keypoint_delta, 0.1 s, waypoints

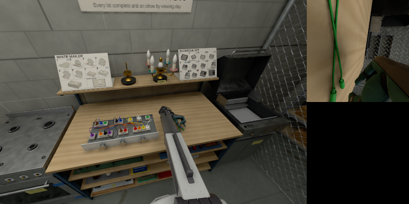R 270 780 646, 45 58 -68, 85 -5 52, 7, tips 15 29 122, 15 66 123, 6 36 87, -9 31 78, -18 32 70. Base. Camera 825, 0 61 79, 100 0 0

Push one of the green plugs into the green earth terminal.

R514521511481495490476496480t500501500m500500500r500500499l500500500 B500500500
